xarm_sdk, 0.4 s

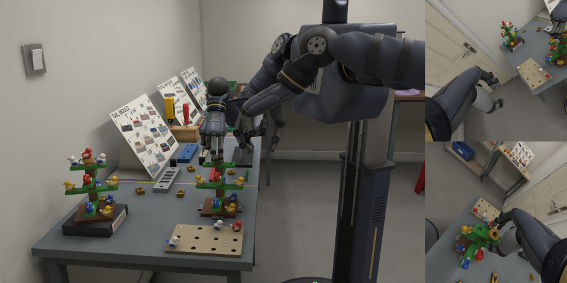R 397 -50 984, 2 1 -100, 45 89 2, 40, tips 15 19 124, 24 74 125, 6 74 125, -10 40 59, -22 40 54. L 418 300 1132, 0 0 -100, -89 46 0, 28, tips 15 -25 124, 23 -68 126, 6 -69 126, -10 -40 66, -21 -39 59. Base. Camera 717 947 1374, -28 -91 -31, -95 30 -3
right.set_servo_cartesian([397.0, -49.6, 984.0, 179.1, 0.7, 153.5])
right.set_gripper_position(352)
right.move_thumb(14.8, 19.3, 124.4)
right.move_index(24.2, 74.0, 125.3)
right.move_middle(5.7, 74.0, 125.1)
right.move_ring(-10.0, 40.3, 58.9)
right.move_little(-21.8, 40.1, 54.1)
left.set_servo_cartesian([418.5, 300.3, 1131.6, 179.9, -0.4, -117.6])
left.set_gripper_position(249)
left.move_thumb(14.6, -25.4, 124.2)
left.move_index(23.4, -68.4, 125.9)
left.move_middle(6.4, -68.7, 125.8)
left.move_ring(-9.5, -40.0, 66.0)
left.move_little(-20.9, -39.5, 59.1)
base.move(0.0, 0.0, 0.0)

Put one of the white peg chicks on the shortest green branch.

right.set_servo_cartesian([396.2, -49.9, 996.8, 179.1, 0.7, 153.5])
right.set_gripper_position(362)
right.move_thumb(15.0, 18.3, 124.4)
right.move_index(23.4, 74.4, 125.3)
right.move_middle(5.9, 74.2, 125.1)
right.move_ring(-10.0, 41.3, 63.9)
right.move_little(-20.7, 39.1, 58.1)
left.move_thumb(14.8, -24.8, 124.2)
left.move_middle(6.4, -68.7, 125.7)
left.move_ring(-9.6, -39.9, 66.0)
left.move_little(-20.7, -39.5, 59.2)
base.move(-0.1, 0.0, 0.0)
